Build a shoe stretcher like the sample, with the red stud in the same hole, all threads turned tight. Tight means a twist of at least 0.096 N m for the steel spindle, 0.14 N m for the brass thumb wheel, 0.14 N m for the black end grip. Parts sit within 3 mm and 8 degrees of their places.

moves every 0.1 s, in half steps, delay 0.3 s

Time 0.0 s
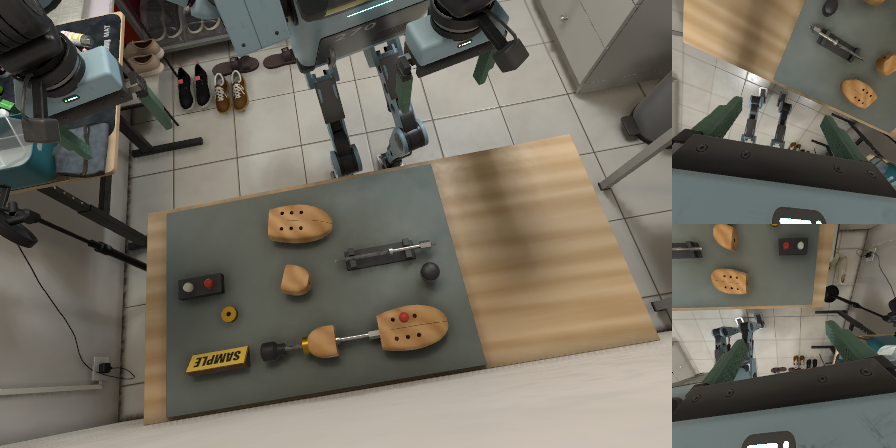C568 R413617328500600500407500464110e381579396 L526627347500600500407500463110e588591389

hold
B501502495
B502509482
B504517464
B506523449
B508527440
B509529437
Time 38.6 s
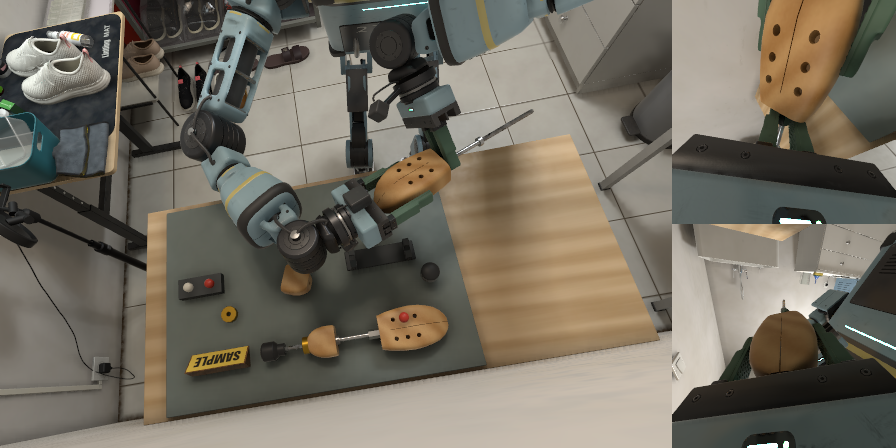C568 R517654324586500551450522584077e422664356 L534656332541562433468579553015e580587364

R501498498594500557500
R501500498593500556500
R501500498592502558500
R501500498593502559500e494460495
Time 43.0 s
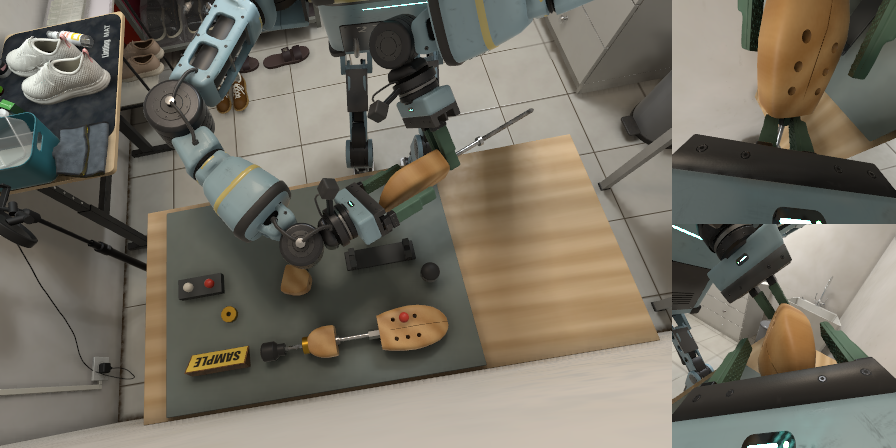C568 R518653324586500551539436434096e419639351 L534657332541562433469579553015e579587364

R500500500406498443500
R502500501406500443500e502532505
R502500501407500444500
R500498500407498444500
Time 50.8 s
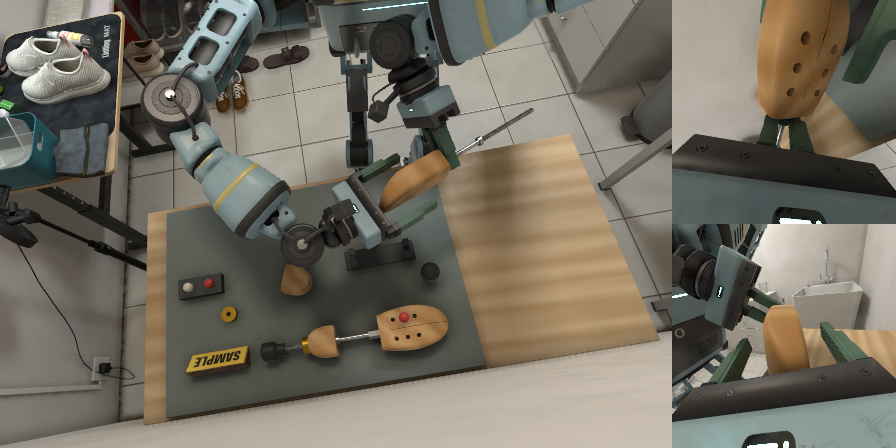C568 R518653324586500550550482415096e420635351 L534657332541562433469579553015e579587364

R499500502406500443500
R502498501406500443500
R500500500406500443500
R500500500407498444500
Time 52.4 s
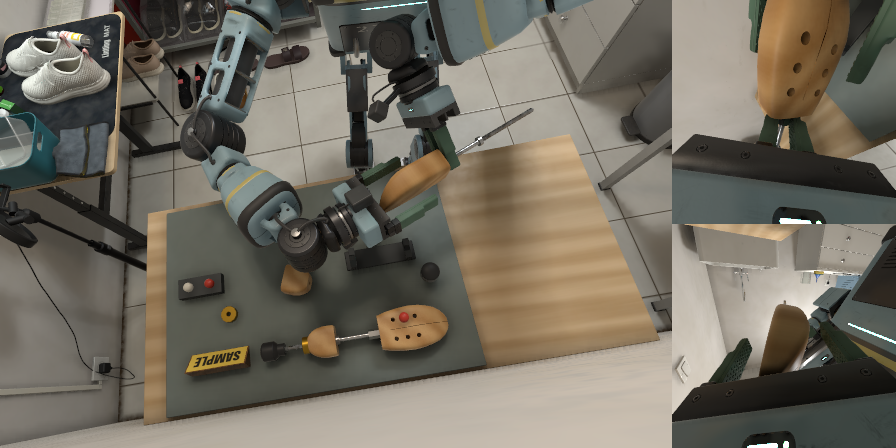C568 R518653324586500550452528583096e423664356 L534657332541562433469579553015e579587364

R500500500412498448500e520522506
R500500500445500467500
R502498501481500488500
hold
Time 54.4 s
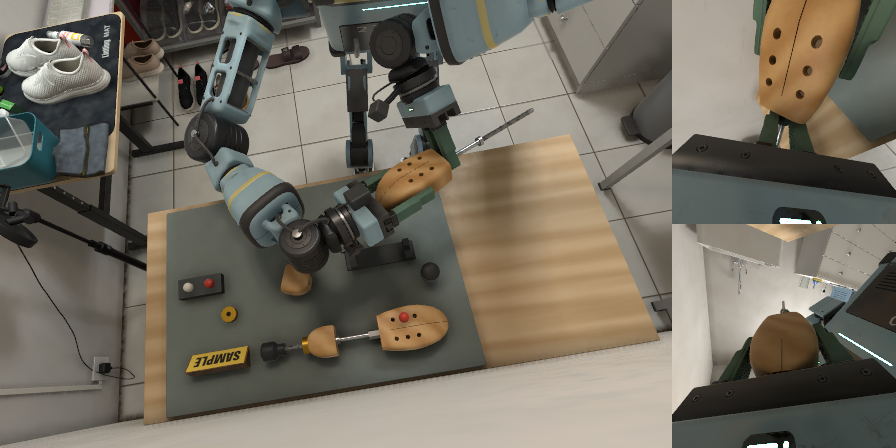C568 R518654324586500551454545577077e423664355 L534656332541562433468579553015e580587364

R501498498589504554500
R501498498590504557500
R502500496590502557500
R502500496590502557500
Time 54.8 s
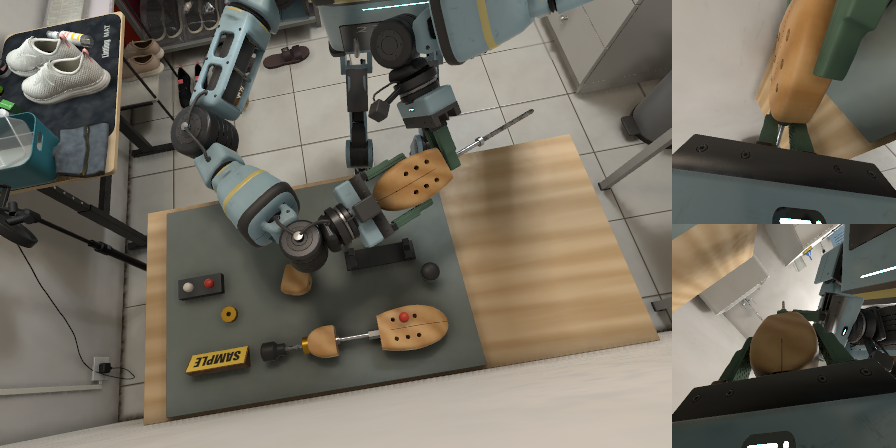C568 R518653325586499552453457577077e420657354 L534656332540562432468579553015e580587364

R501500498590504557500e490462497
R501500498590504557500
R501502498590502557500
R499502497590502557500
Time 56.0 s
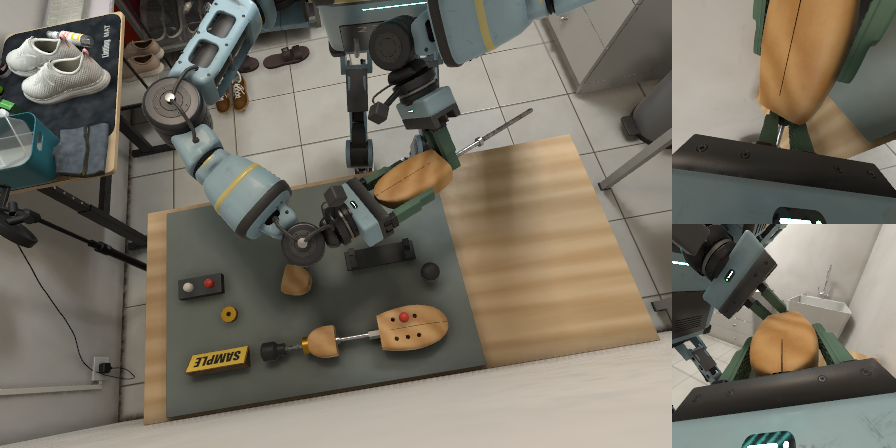C568 R518653325586499550548474416077e419636351 L534657332542562433468578553015e579587364

R497504501591500555500
R497502501591500555500e518464496
R497502501591498555500
R497502501591498555500
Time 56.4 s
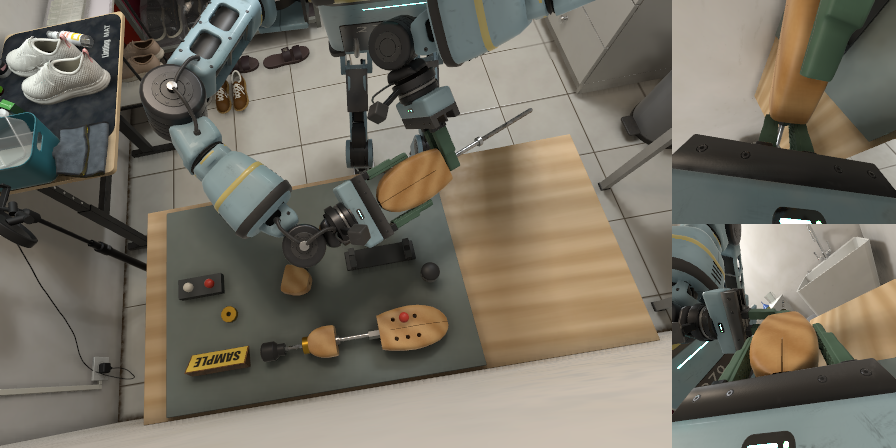C568 R519653324586499550543552426077e422628350 L534657332541562433468578553015e579587364

R497502501591500555500
R497500501584500552500e521468499
R497500501553500532500
R498500499521500511500
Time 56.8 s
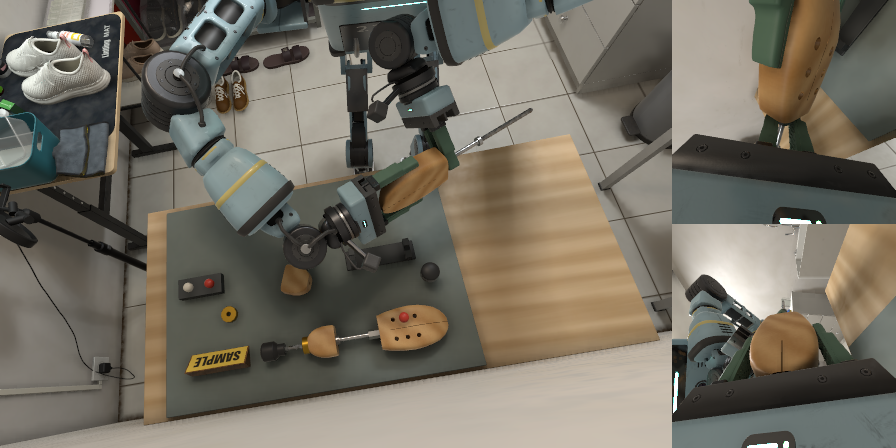C568 R519653324586500550511598482077e426621349 L533657332541562433469578554015e579587364

hold
hold
R497500501503500499519
hold
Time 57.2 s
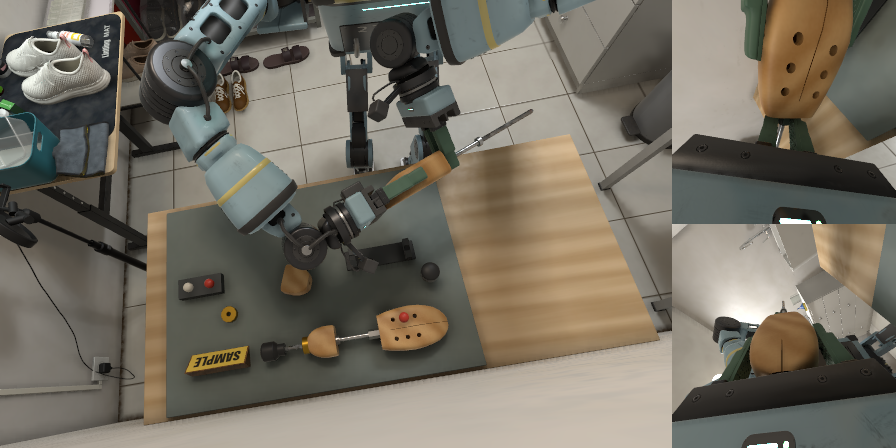C568 R519653324586500550487597522077e428617349 L533657332540563434468578554015e580587364

hold
hold
R500500500
R489500495
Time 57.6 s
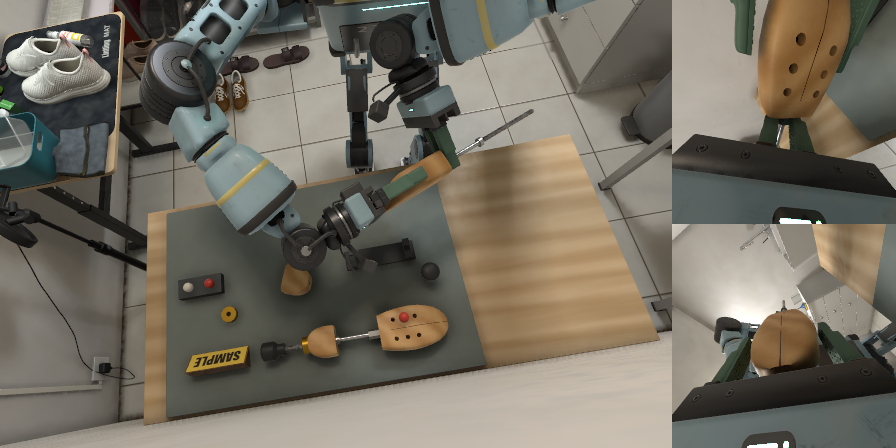C568 R518653324586500550487597523096e428617349 L534657332541562433468578553015e580587364

R477500488
R456502476
R439502465499498502500
R430504457494498504500
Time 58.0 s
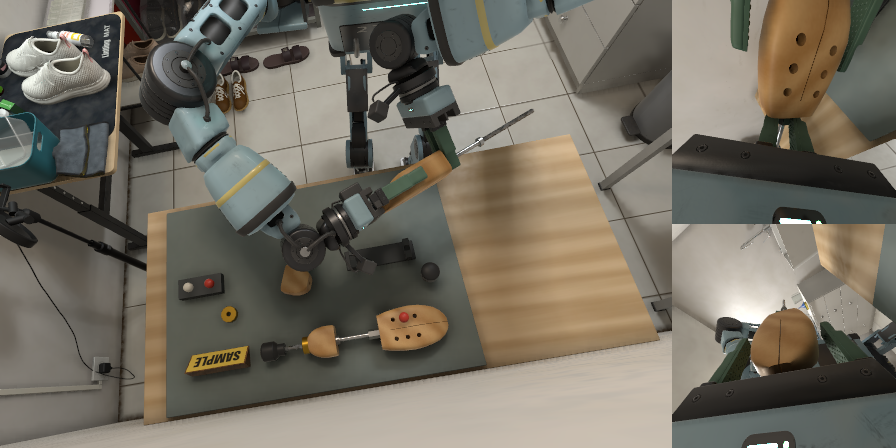C568 R517653324586499550487596523096e428617349 L534657332541562433469579553015e579587364

R429506459487498509475 L500500500499498502500
R437514466475494519500 L504500502496492512500
R447522471462490526500e499492502 L507498504493484523500
R455528475452486532500e504482502 L513498505486470540500
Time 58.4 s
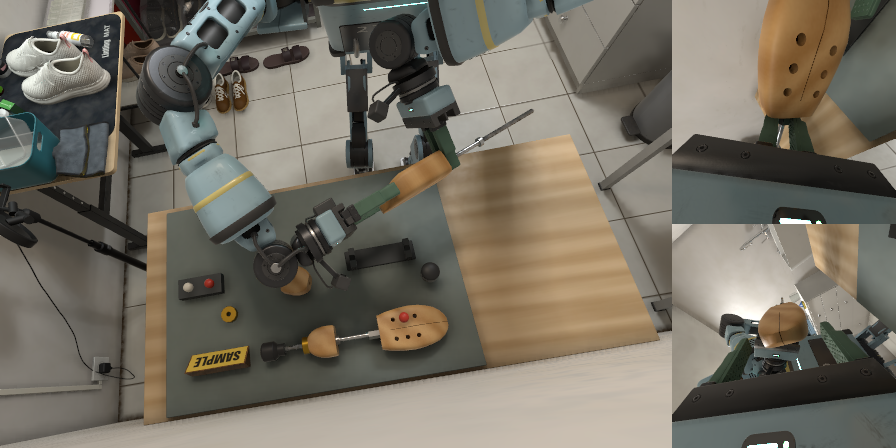C568 R505654317586502551486597521096e425619350 L534657332541562433469579553015e579587364

R457530478447480538500e506472505 L516500504483456556500
R458530481448474541500e517466502 L521502504482446567500
R455530479450472542500e517466502 L524500506481440573500
R454528476452468541500e520470501 L524500506482436574500
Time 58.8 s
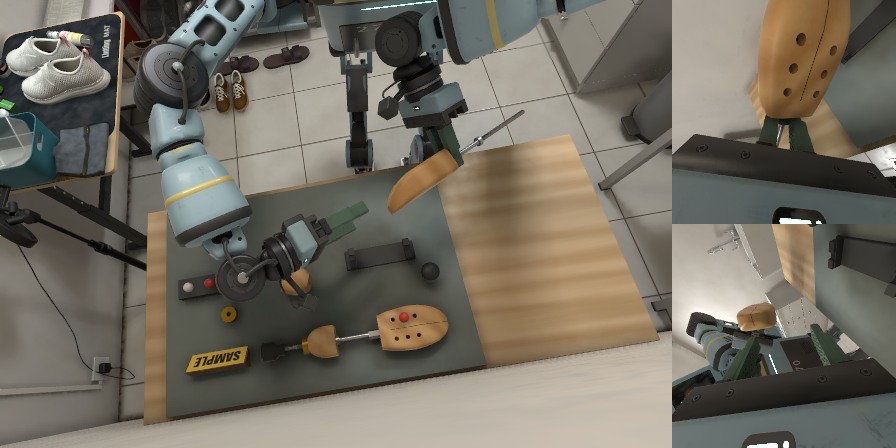C568 R492658310580531552468594494071e425617350 L535657332538565434448574543015e584588364

R452528475456464543500e520478501 L524500506486432571500
R451526477459460544500e521480499 L522500505487430570500
R449524476463458546500e522480500 L522500505490428569500
R450522475469456547500e526488498 L524500506492426568500
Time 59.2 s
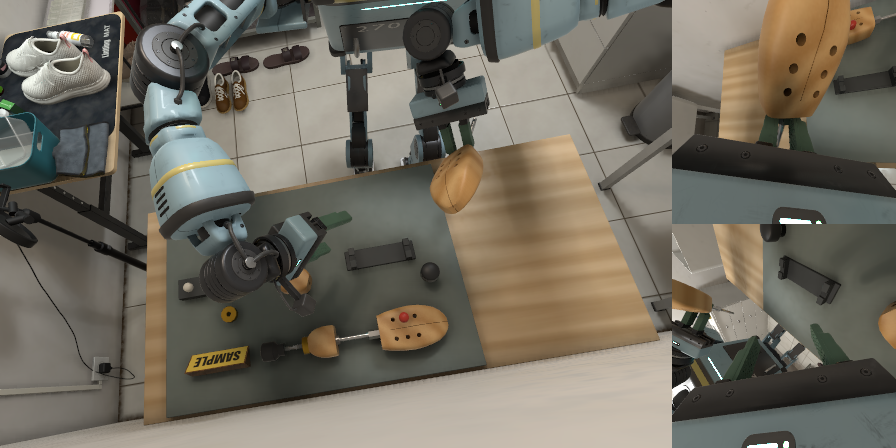C568 R483665305553571546448570452071e428610351 L540657334529575440407537501015e597592363

R450520475473456549500e521494497 L524500506493424566500
R450516475476456551500e527492496 L522498505497422563500
R447516475483456552500e527498496 L521500506500422561500
R454518476489460548500e526508493 L521498506501428555500
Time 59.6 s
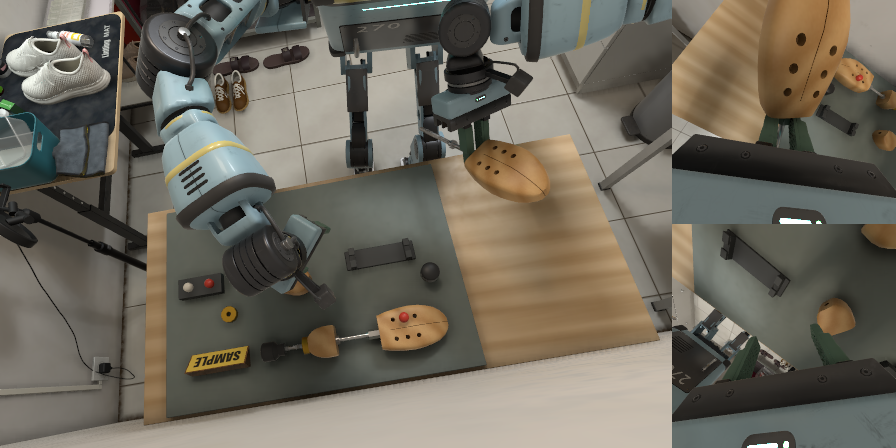C568 R472671300512594533450534421071e433607351 L545658335518583447416486448015e611598365

R461526480492466543500e525512490 L520498506503434547500
R474534485495476531500e517518493 L513498505503452533500
R484538492497486519500e505528491 L508498502503470520500
R493534496498494508500 L502500501502486510500
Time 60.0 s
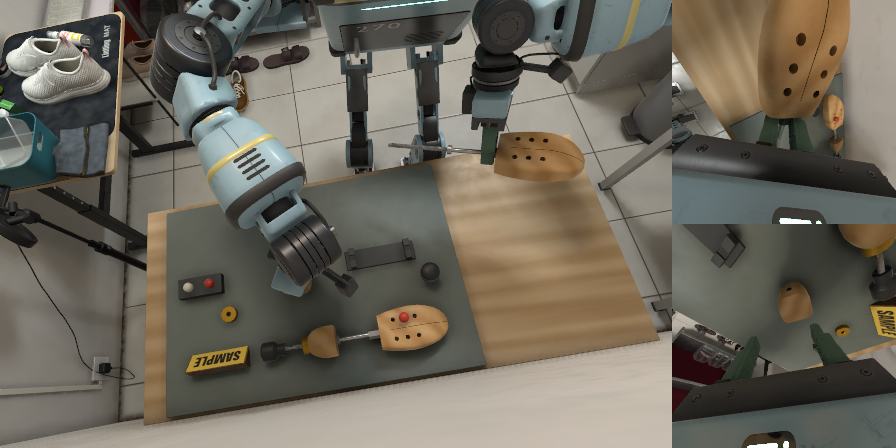C568 R461675295468593516471507404071e439607349 L550658336507589454472458414015e623604368

R498524499
R500512500
hold
L500498500500498500500
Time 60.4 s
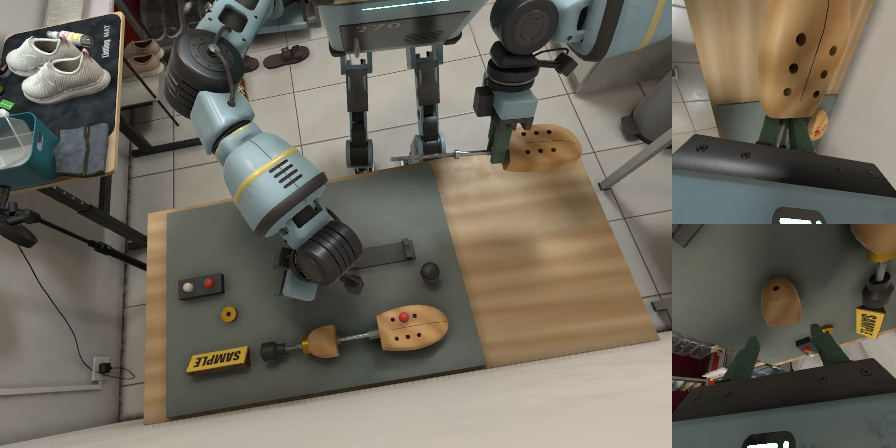C568 R457682293451587509483500401071e441612347 L552658336502591458504458409015e627606370

hold
hold
R500510500
R499522497
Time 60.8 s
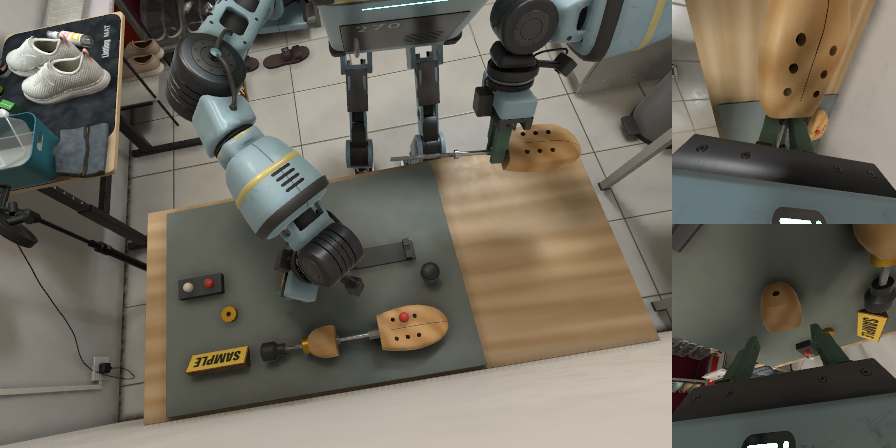C568 R457684292451587508483500401071e441613347 L552658337502591458505458409015e627606370

R499540497500502500500
R499552497e503538490
R500546500e497538492
R500528500e493526496
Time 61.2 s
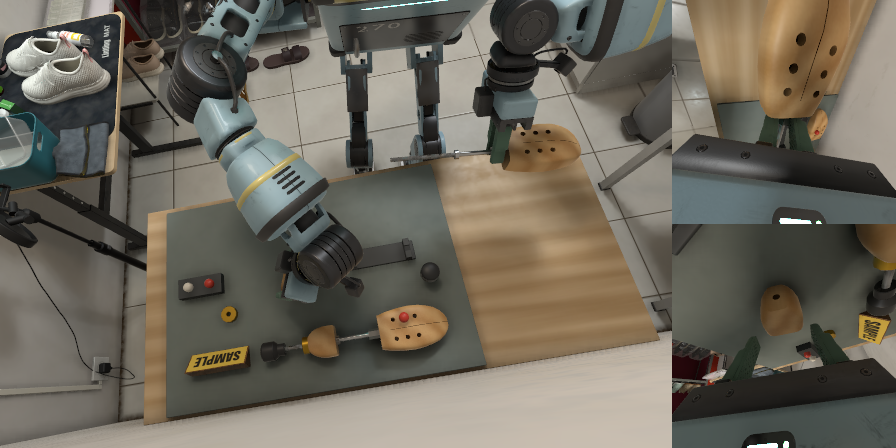C568 R457686292451587509483500401071e441614347 L552658337502591458505458409015e627606370

R500510500
hold
hold
R500500500500500500460
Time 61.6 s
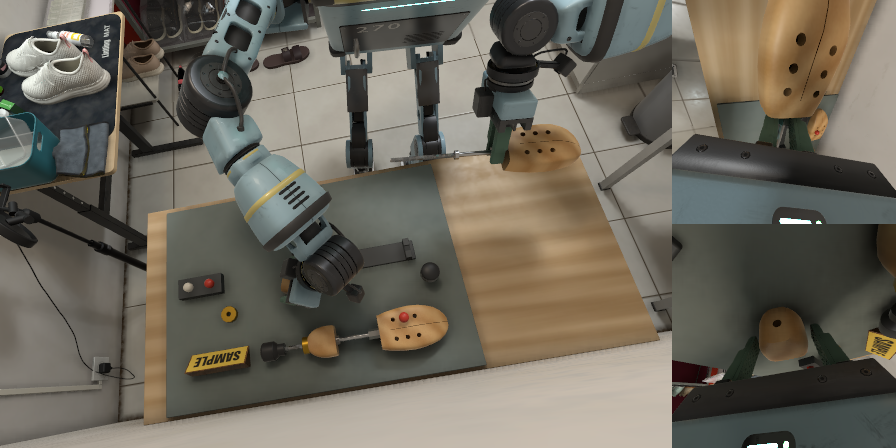C568 R457695292451587509482500402071e441621345 L552658336502591458505458409015e627606370

R500500500500500500460
R500500500500500500460
R500500500500500500460
R500500500500500500490
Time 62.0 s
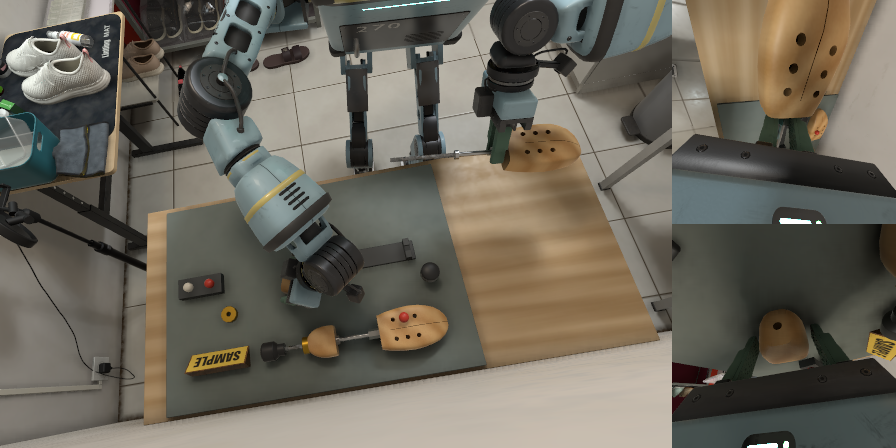C568 R457696292451587509482500402065e441622345 L552658336502591458505458409015e627606370

R500500500500500500490
R500500500500500500490
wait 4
R500488500
R500474500
R501454503504496497500
R505442507507488495500
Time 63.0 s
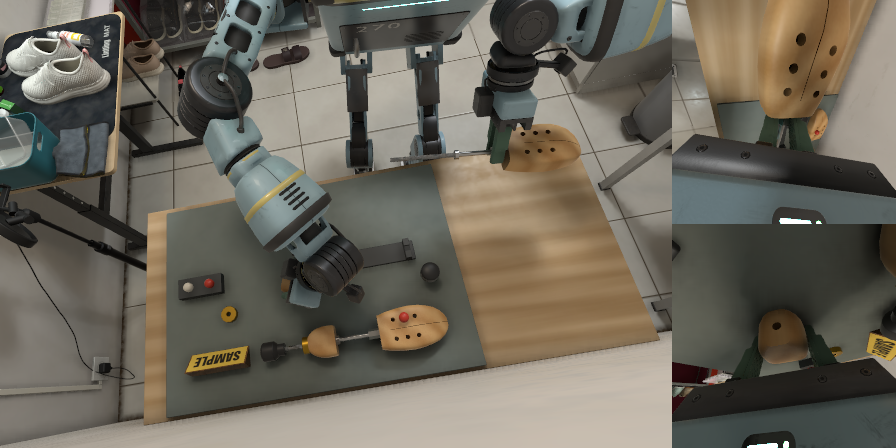C568 R457696292451587509482500402054e441622345 L552658336502591458505458409015e627606370

R512444515515474488500
R518452523524458479500
R525462531532438472500
R530474538535426466500
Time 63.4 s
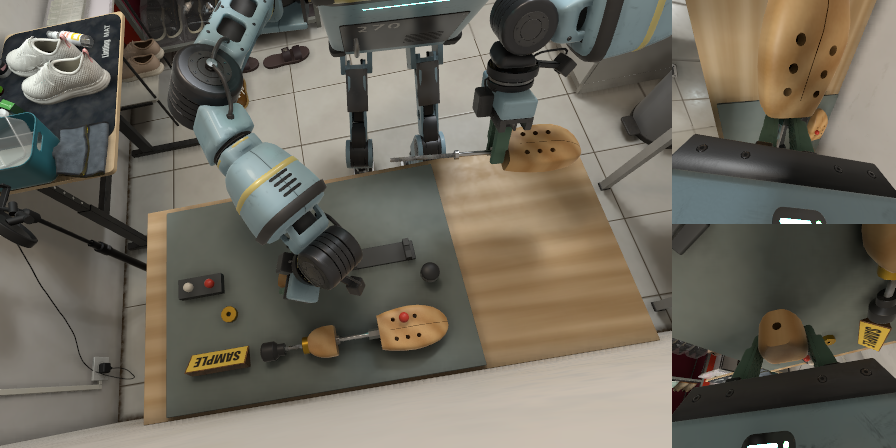C568 R458687293453588509486503401054e439617346 L552658336502591458505458409015e627606370

R534480540532420463500
R535480541529418461500
R535478542524416461500
R533478541520416461500
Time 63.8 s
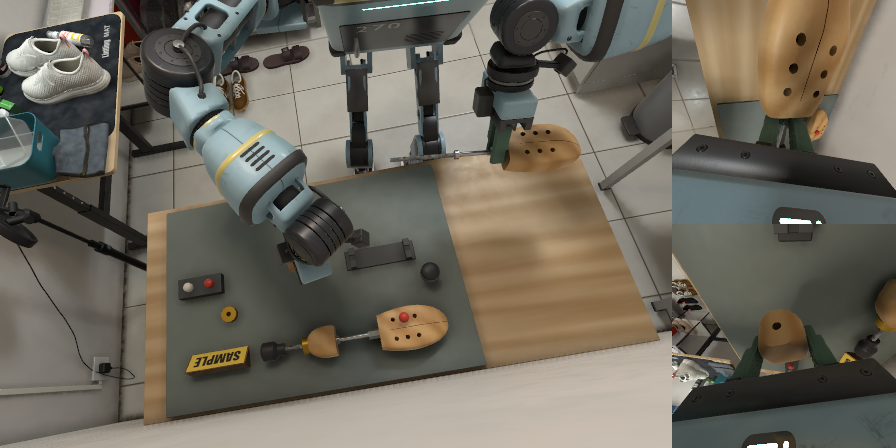C568 R464678300470595511540523412054e431612350 L552658336502591458505458409015e627606370

R534478540516414461500e462502517
R534478540509414460500
R535476541505414460500
R535478541501414458500
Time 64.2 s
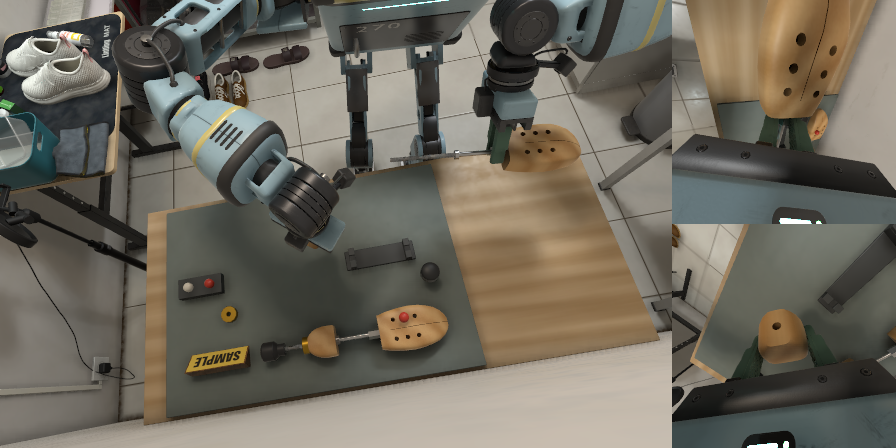C568 R471673309491599514590514459054e421613353 L552658336502591458505458409015e627606370

R535476541497412458500
R534476540490414457500
R534476540486416457500
R534476540482416457500e473524513
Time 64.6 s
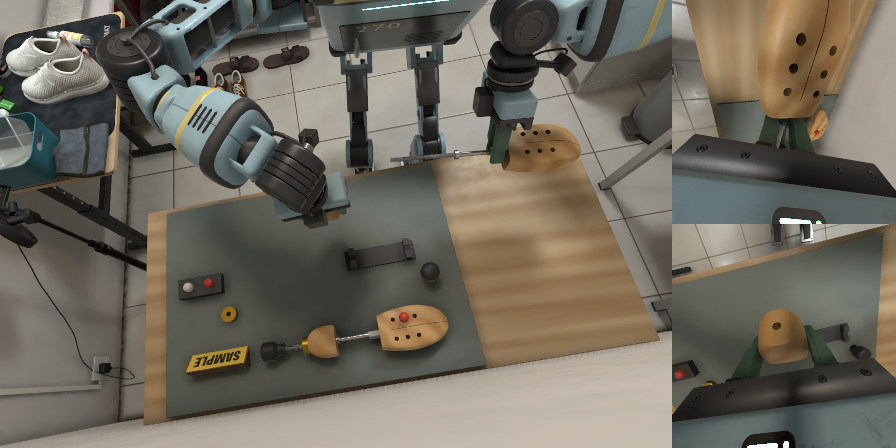C568 R479667318512598516596484524054e413615356 L552658336502591458505458409015e627606370

R535474541477418457500e476524512
R536474539475422456500e478524511
R538478535475432460500
R541480530476444468500
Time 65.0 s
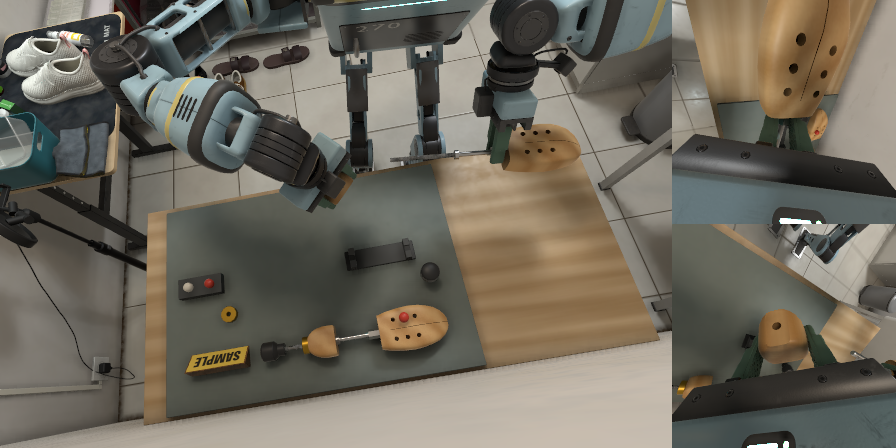C568 R487662327533593517553467578054e407621359 L552658336502591458505458409015e627606370

R544486520482462477500
R544492511490480488500
R535498507496492495500
R521498502
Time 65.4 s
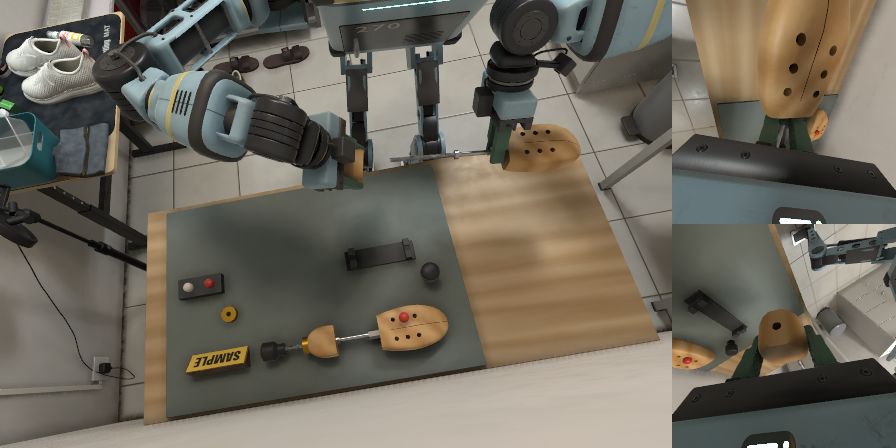C568 R495657334548585520502476597054e404626361 L552658336502591458505458409015e627606370

R509500500
R503500499
hold
hold
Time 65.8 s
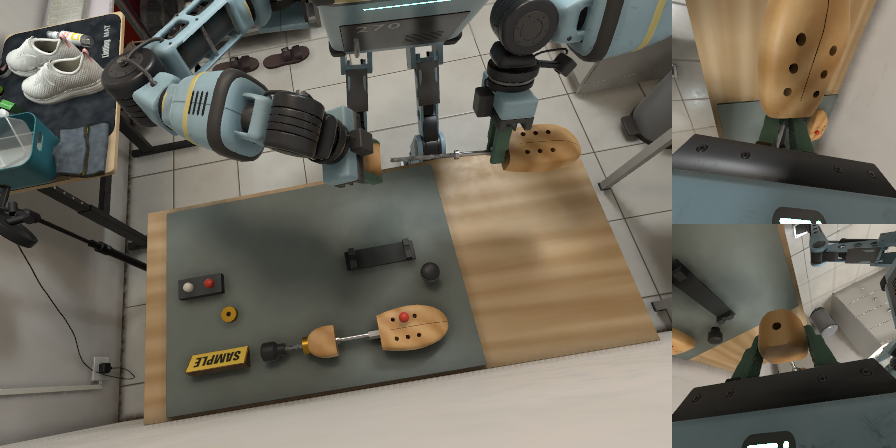C568 R502656335550584520496479598054e407627358 L552658336502591458505458409015e627606370

R504498500
R509498500
R513498500
R515498501
R515500501
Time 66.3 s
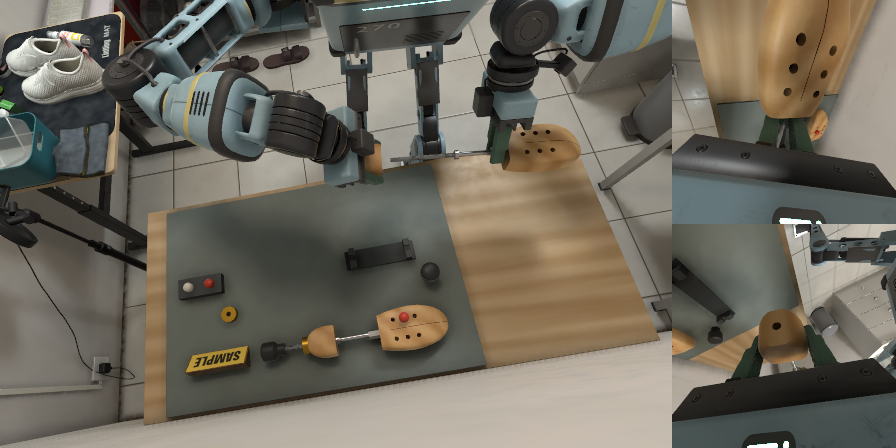C568 R502657335550584520496479598054e408627357 L552658336502591458505458409015e627606370

R513500502
R509500500
R506500501
hold
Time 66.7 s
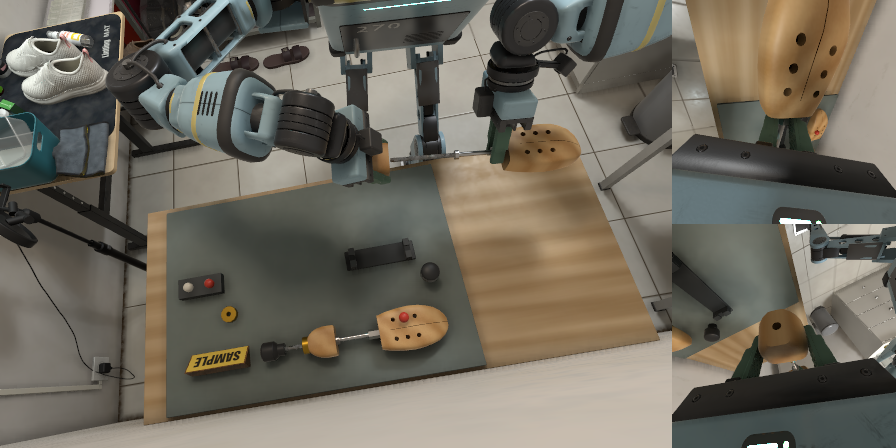C568 R506656335550584520496479598054e410627356 L552658336502591458505458409015e627606370

hold
hold
R509498500
R520498501e515492492
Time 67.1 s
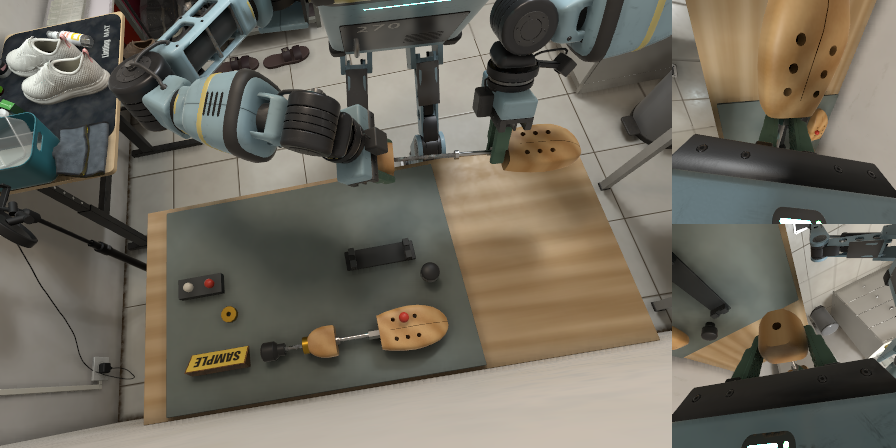C568 R507656335550584520496479598054e412627355 L552658336502591458505458409015e627606370

R538498501e524488488 L502498501
R551500501
R560500501
R562500502
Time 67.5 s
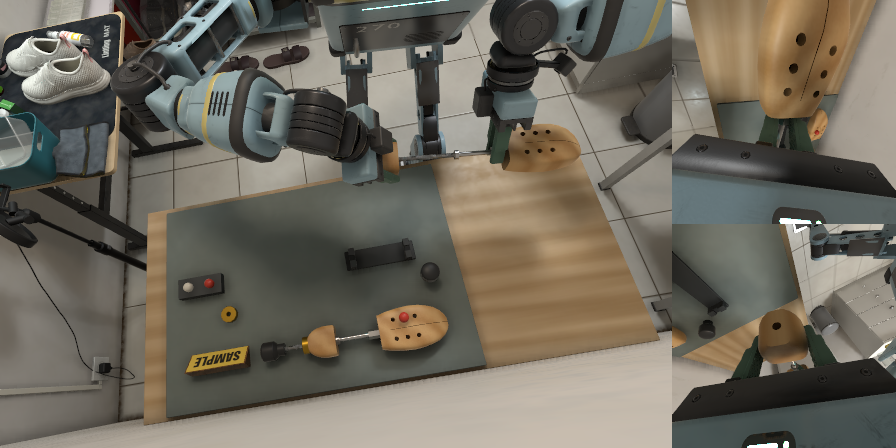C568 R510656335550584520496479598054e413626354 L552658336502591458505458409015e627606370

R561498504
R555498503
R539498502
R526498502
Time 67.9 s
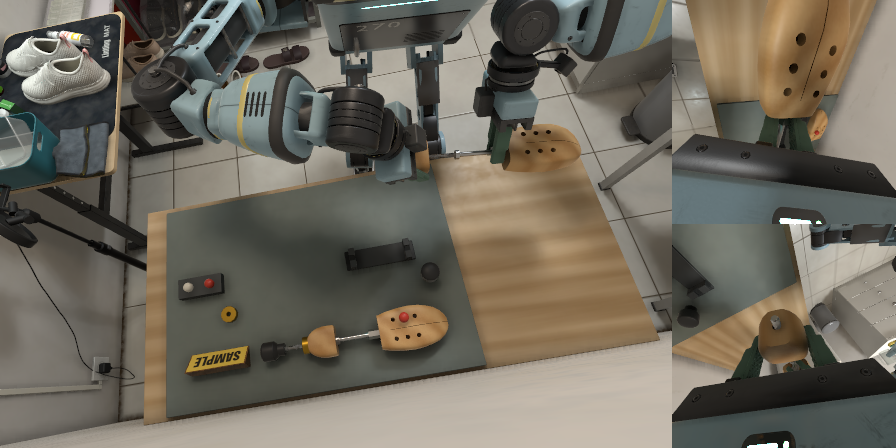C568 R523656336550584520496479598054e423624350 L552658336502591458505458409015e627606370

R513498500
hold
hold
R499500502500500500516
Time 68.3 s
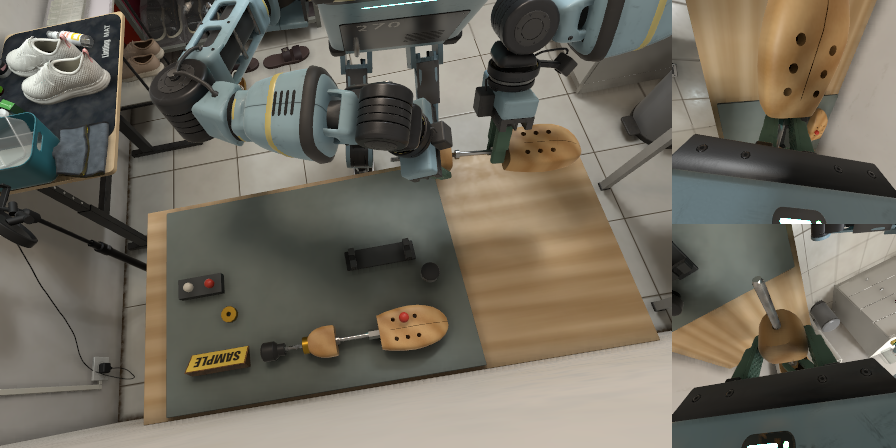C568 R531656336550584520496479598054e431624347 L552658337502591458505458409015e627606371

hold
hold
hold
R498500499
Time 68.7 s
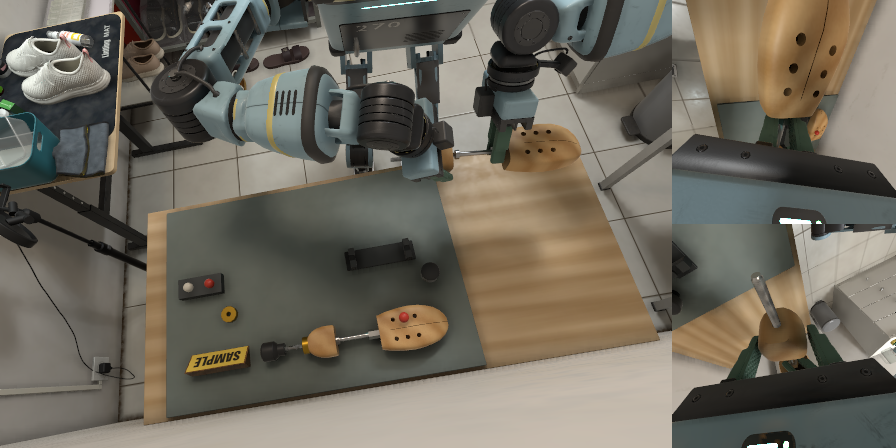C568 R531656336550584520496479598063e432624347 L552658337502591458505458409015e627606370

R487498498
R471498499
R446498500
R427496499e434500525
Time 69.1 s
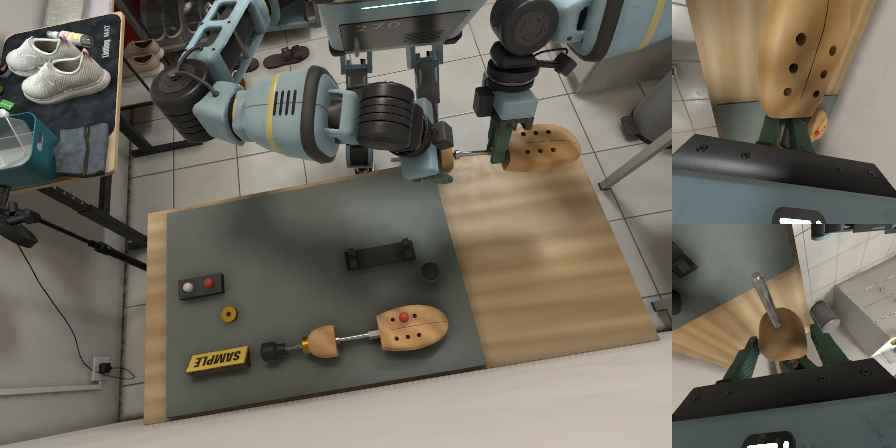C568 R531656336550584520496479598070e432624347 L552658337502591458505458409015e627606370

R412496496e426502532
R404498489497496501476e425506536
R404504478494490504500
R405514467488484505500
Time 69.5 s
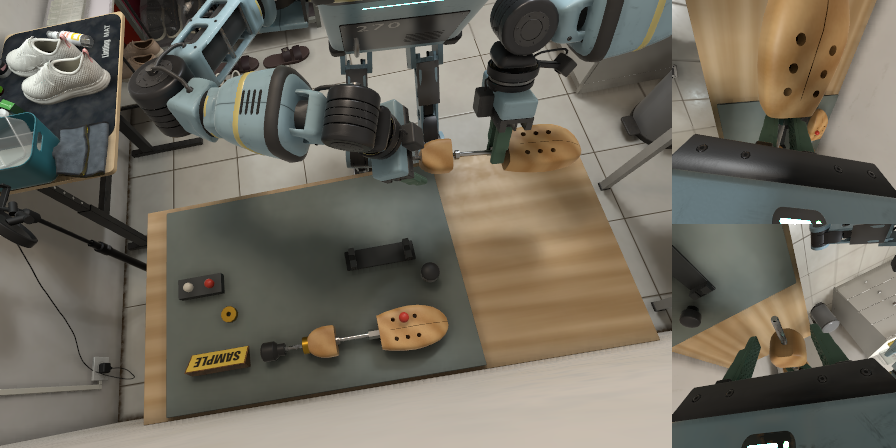C568 R518655335550584520496479598070e422624350 L552658337502591458505458409015e627606370

R408524451483476507500
R410528438479468510500
R411532432478464511500
R412534430478462513500
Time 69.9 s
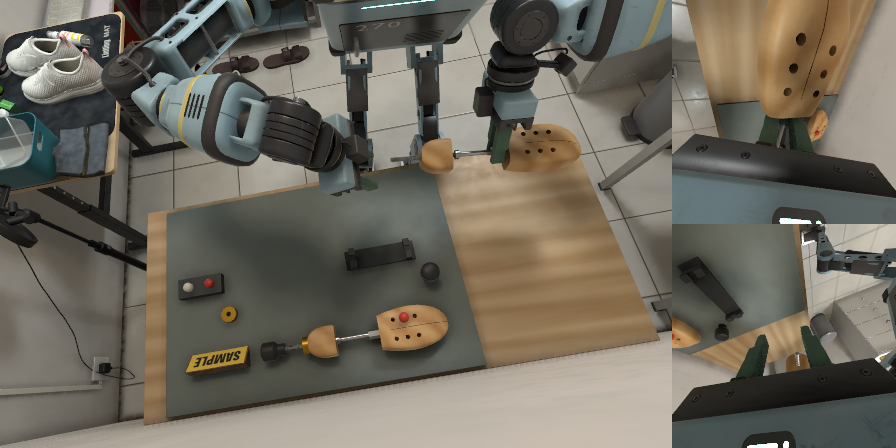C568 R497657330546587518488486598046e408626358 L552658337502591458505458409015e627606370

R413534429478462513500
R413536429479462514500e500500500
R412534430481460515500
R411532428481460515500
